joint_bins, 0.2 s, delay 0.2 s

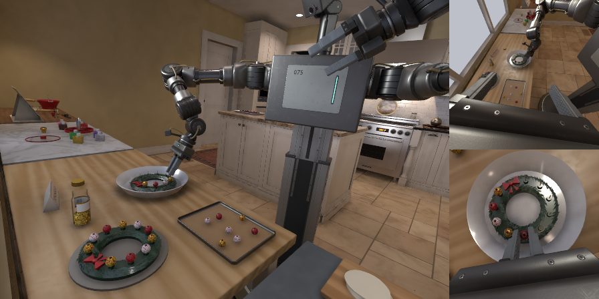R joints 84 66 -121 126 -54 -51 -11, 419 -443 56, 43 -22 -88, -46 -89 0, 18. L joints 95 39 -58 111 -62 30 -107, 465 63 477, -7 -83 -56, -95 23 -22, 110. Torso joints 777. Camera 1078 147 389, -85 -46 -25, -49 87 9

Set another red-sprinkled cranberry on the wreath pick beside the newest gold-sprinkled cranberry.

128 128 128 128 129 128 127 60 128 128 128 128 128 128 128 255 128
